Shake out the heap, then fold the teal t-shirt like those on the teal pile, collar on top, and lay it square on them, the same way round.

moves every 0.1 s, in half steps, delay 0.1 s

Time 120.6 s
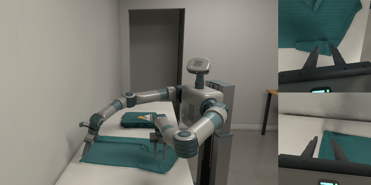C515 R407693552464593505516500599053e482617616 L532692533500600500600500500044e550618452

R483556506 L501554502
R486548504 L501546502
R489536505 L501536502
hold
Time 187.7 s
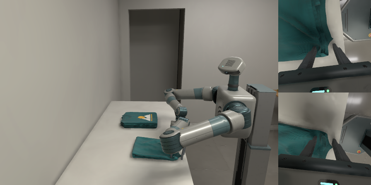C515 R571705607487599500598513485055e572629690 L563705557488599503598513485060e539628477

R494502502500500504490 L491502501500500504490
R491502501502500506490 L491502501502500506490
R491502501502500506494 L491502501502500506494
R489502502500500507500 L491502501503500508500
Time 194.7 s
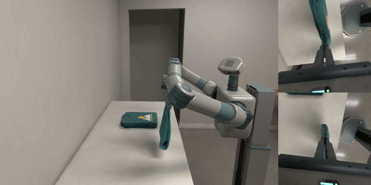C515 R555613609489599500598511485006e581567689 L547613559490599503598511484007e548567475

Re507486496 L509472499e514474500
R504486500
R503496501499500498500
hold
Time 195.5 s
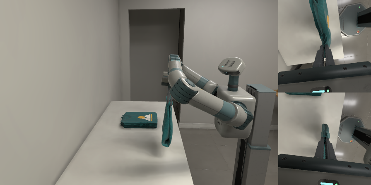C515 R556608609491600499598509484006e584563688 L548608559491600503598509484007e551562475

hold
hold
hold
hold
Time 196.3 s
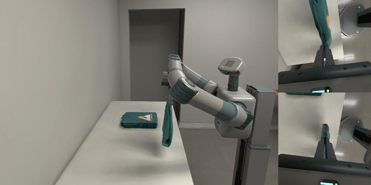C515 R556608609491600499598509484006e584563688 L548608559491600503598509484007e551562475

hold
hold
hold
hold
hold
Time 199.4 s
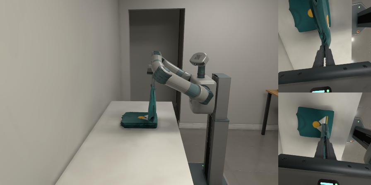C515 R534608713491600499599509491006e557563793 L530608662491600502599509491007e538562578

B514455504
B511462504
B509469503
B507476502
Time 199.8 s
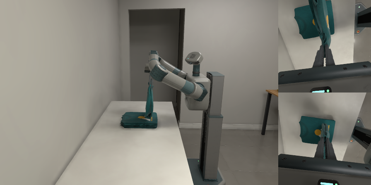C515 R529608731491600498599509492006e551562812 L525608681491600502599509492007e535562596

B505484501
B502493501
hold
hold
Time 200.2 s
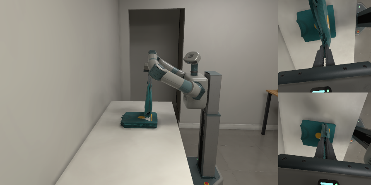C515 R528608738491600498599509493006e549562818 L524608687491600502599509493007e534562603

hold
hold
hold
hold
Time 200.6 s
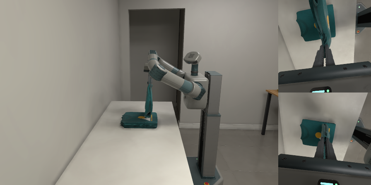C515 R528608737491600499599509493006e549562818 L524608686491600503599509493007e534562603

hold
hold
hold
hold
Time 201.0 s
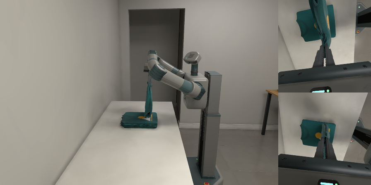C515 R528608737491600499599509493006e549563818 L524608686491600502599509493007e534562603

hold
R504498500 L504498500
R506498498 L506498498
R513498499 L513498499499500498500
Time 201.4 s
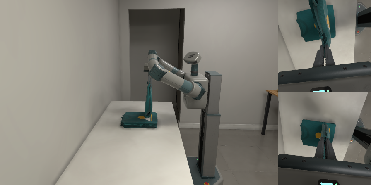C515 R528608737491600499599509493006e549563818 L524608686491600502599509493007e534562603

R522498498501500497500 L522498498
R534500497 L534500497501500497500
R543500496 L543500496501498497500
R550502496501500497500 L549500495
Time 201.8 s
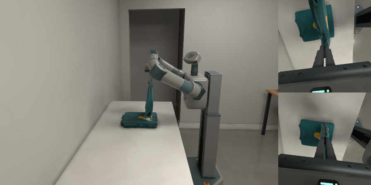C515 R532608737492600499599508493006e549562818 L528608686492600503599508493007e535561602

R554502496 L553502494
R553502497500498496500 L553502494500500496500
R552502495 L553502494
R547504496500500496500 L547504496500500496500
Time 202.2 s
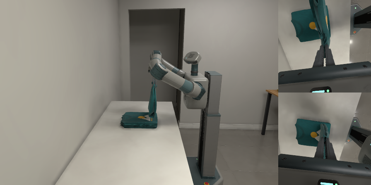C515 R539609736493600499600507493006e550561819 L536609685493600502600507493007e536560601

R543508496500500496500 L544506498500500496500
R541514497500500496500 L541514497498500494500
R537520498498500494500 L538520497498500494500
R535528499500500493500e498508504 L535528499500500493500e498508497
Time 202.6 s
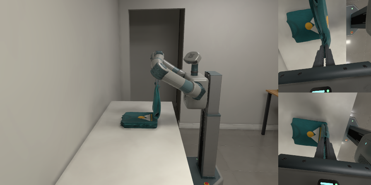C515 R546611735495600498600505493006e551560819 L542611685496600502600504493007e537559601

R529532498499500491500 L529532498500500493500
R519532500500500493500 L519532500500500493500
R509530499498500494500 L509530499
R494528502500500496500 L496528500500500496500
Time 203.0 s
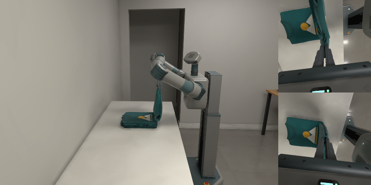C515 R550616735499600498600500493006e550561819 L546616684500600502600501493007e536561601

R485526503500500496500 L484526501500500496500
R475526502501500494500 L475526502498500494500
R471526502 L469526501
R467526500500500496500 L468526502500500496500
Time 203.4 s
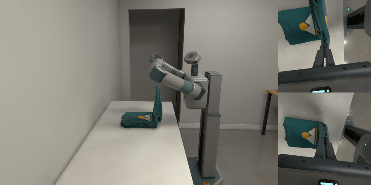C515 R547620735502600498600497493006e548565820 L544620685502600501600498493007e534564600

R465526501500500496500 L465524501500500496500
R468524502500500496500 L468524502
R469524503500500496500 L468524502500500496500
R471524502 L471526502
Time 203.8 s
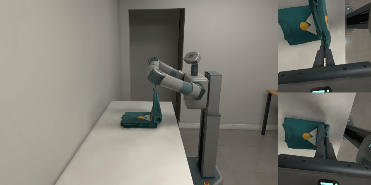C515 R541625735505600498600495493006e546570820 L538625685505600501600495493007e531569601

R471526502500500496500 L472526504500500496500
R471526502 L472524504500500496500
R472526501500500496500 L472524501500500496500
R472524501500498496500 L472524501500500496500
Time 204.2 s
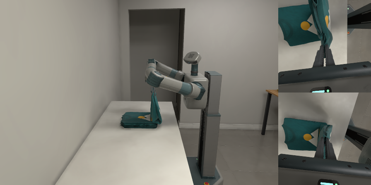C515 R536629736508600498599492493006e544575820 L533629685508600501599492493007e529574601

R472524501e490522499 L472526501
R472524501500500496500e491520497 L472526501500500496500
R473524503 L472524501
R473524503500500496500 L472524501501500494500e492520503
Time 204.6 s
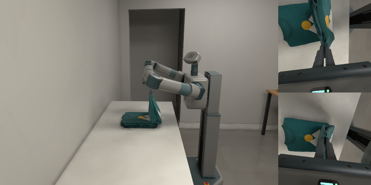C515 R531634736510599497599489493006e542578820 L528634686510599500599490493007e527578602

R471524502500500496500 L471524502e492518505
R471524502 L471524502500500496500
R472526501500500496500 L472524501500500496500
R472524501 L472524501500500496500
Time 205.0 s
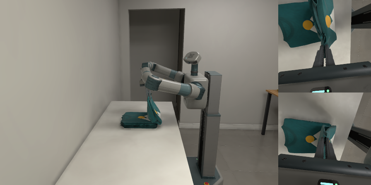C515 R526638737513599497599487493006e541582819 L523638686513599501599487493007e526581602

R472524501500500496500 L472524501
R471524502500500496500 L471524502501500497500
R472524501 L472524501500500496500
R477520501501500497500 L477520501
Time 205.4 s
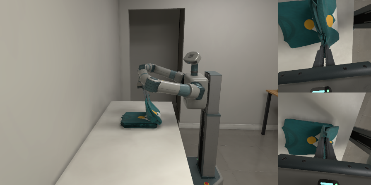C515 R521642737516599497599484493006e539586819 L518642686515599501599485493007e525584603

R484514501 L482514502
R491508501
L498502501500500500500
R500500500500500500500
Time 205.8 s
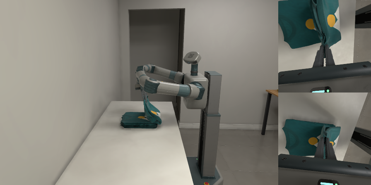C515 R518645737517599497598483493006e538588818 L514645687517599500598483493007e523587604

hold
hold
R503498501
hold
hold
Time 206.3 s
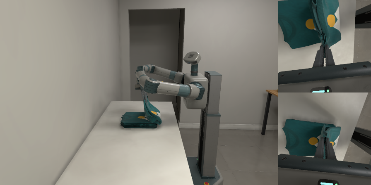C515 R518645737517599497598483493006e537588818 L514645687517599500598483493007e523587604

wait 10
R500498500501500497500 L500498500501500497500
L498500501
R493502500500500496500 L493502500500500496500
R484506501 L484506501
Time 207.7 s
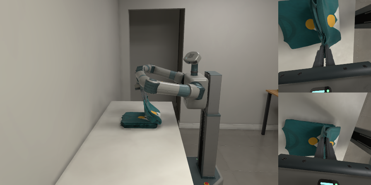C515 R518645737518598497598482493006e537588817 L514645687518598501598482493007e523587605

R473510503500500496500 L474510500500500496500
R466514503 L465514501
R458518501500500496500 L458518501500500496500
R453520502 L453520502
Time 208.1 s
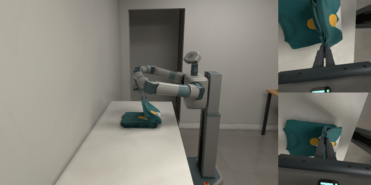C515 R513647738520598497598480493006e536590816 L510647687520598500598480493007e522589606

R449522502500498496500 L452522503500500496500
R449524502 L450522504
R452524503501500497500 L452524503500500496500e487516528
R454524503501500497500 L453524502
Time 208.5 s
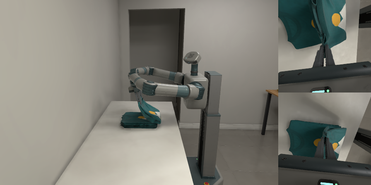C515 R505651738523597496597477494006e534593813 L501650687523597500597477493007e520592609

R459524503500500496500 L459524503500500496500
R463524502500500496500 L463524502
R465526501500500496500 L466526503500500496500
R468526502500500496500 L468528502500500496500
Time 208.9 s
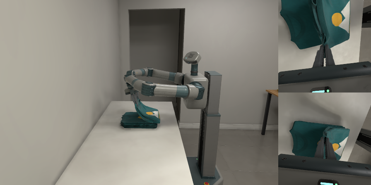C515 R498655738525597496596474494006e532596809 L494655688525597500597475493007e519595613

R469530503 L469530503500500496500
R471532502500500496500 L471530502500500496500
R471532502500500496500 L471530502500500496500
R472532501501500494500 L472532501500500496500
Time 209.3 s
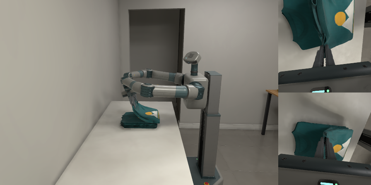C515 R492660739528596496596472494006e530600806 L489660688528596500596472493007e517598617

R472532501 L472532501500500496500
R474532500500500496500 L472534501
R473532503500500496500 L474534500500500496500
R473534503 L475534502
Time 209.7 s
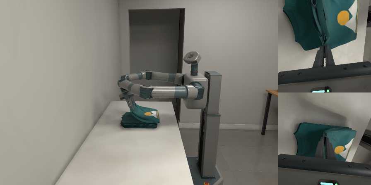C515 R487665739531595496595469494006e528603802 L484666688531595499595469493007e515602621

R475536502501500497500 L475534502500500496500
R477536501501500497500 L475536502
R478534502500500496500 L478536502500500496500e492520539
R478536502 L478536502500500496500
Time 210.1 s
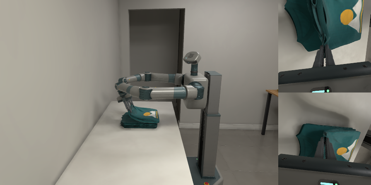C515 R483672739533594496594467494006e526607798 L479672689533594499594467493007e514606625

R478536502500500496500 L479536501
R478536502 L478536502501500497500
R478536500501500497500 L478536500
R479538501 L478536500499500498500
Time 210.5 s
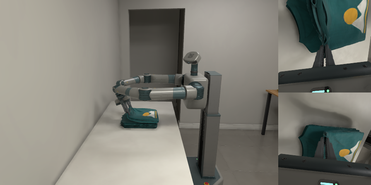C515 R478678739536593496593464494006e524612792 L475679689536593499593464493007e513610631

R479538501 L479536501499500498500
R479536501500500500500 L479536501
R484530501 L482530502
R488522500 L488522500500500500500
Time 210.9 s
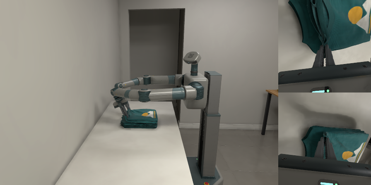C515 R475684740537593496593463494006e523614788 L471684689537593499593463493007e513613635

R494512502500500500500 L496512500
R498504501 L500506500
hold
hold
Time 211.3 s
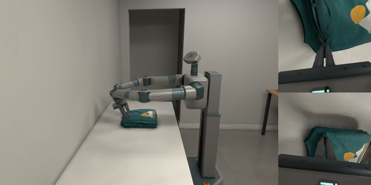C515 R473686740537593496593463494006e523616785 L470686689537593499593463493007e513615638

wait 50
R500500500 L498498501
R496500500 L496500500
R494502502 L494502502
R493504500 L493504500
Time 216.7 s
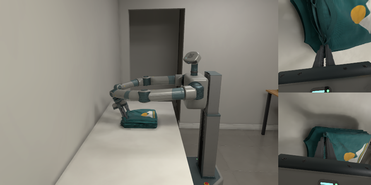C515 R473687740537593495593463494006e523616785 L470686689537593499593463493007e513615638

hold
R497502499499500503506 L497502499499500503505
R498502501500500504500 L497502499500500504500
R497502502500500507509 L496502500500500507513
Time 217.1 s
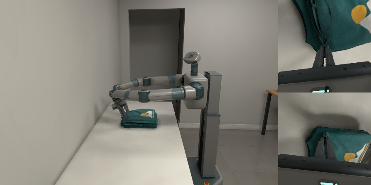C515 R472687740537593496593463494011e522617783 L468687689537593499593463493007e512616640

R496500500501500509500 L494502502501500509500
R493500500502500511508 L493500500500500512508
R491500501500500512500 L493500500501500513500
R488502500500500512508 L488502500501500513508
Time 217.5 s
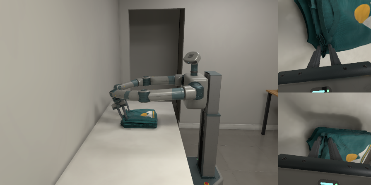C515 R471688740533594496594467494028e523616785 L467688690533594499594467493028e513616638

R487502501500500512500 L487502501501500513500
R484502501501500513504 L482502502500498512504
R481500503501500513500 L481500500500498512500e501494502
R478500502501500513500e498492494 L477500501500500512500e499494510
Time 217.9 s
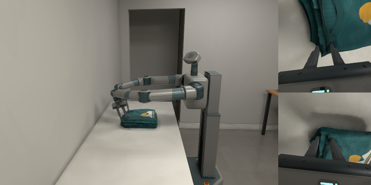C515 R468689740525597497596474493040e523616787 L464688690525597500597475493040e513615635

R475500502500500512500 L475500502501500513500
R472500501500500512500 L472500501501500513500
R471500502500500512500 L471500500502500511500
R471500502499500510500 L469498501501500509500
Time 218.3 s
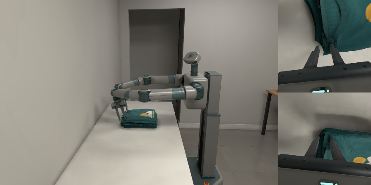C515 R463689740519598497598481493040e523614787 L460689690519598500598481493040e513614635

R469498503501500509500 L468498502500500507500
R469498503500500507500 L469498503500500507500
R468494502500500507500 L469496503500500507500
R469490501500500507500 L471490502500500507500
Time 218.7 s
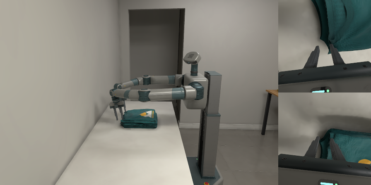C515 R458689741515599497599485493040e523614785 L455689690515599501599485493040e512614638

R472480501500500507500 L472480501500500507500
R477470501502500506504 L477470501500500507504
R484456501502500506500 L484458501500500507500
R491446501502500506506 L491446501500500507506
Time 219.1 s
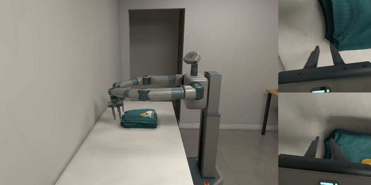C515 R453687741512599497599488493044e522613781 L450687691512599501599488493044e512613642

R503434501500500507500 L502432499502500506500e502460492
R512422500500500507506 L512422500502500506506
R522412500500500507500 L523412499502500506500
R531408499500500507506 L532410498500500507506
